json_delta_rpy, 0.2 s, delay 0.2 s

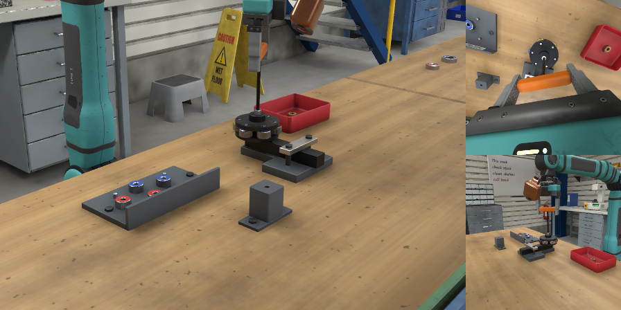R 604 12 194, -1 0 -100, -52 85 1, 83. Camera 1378 -882 483, -63 68 -38, 73 69 1

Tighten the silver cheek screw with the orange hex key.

{"arm": {"position": {"x": 0.3, "y": 0.7, "z": -0.2}, "rotation": {"roll": 0.2, "pitch": 0.0, "yaw": -23.4}, "grip": 0.67}}
